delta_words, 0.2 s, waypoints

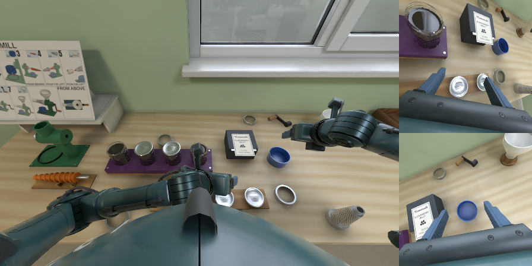R 339 390 343, 13 80 59, 98 0 -21, 80. L 64 447 223, 44 76 49, 90 -33 -29, 86. Base. Head 0 47. Camera 563, 0 73 68, 100 0 0

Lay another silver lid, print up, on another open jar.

R left 1 down 1 away 1 tipaway 0 L right 5 down 20 near 25 tipaway 7 cw 17 tipleft 10 B500500500 E501500
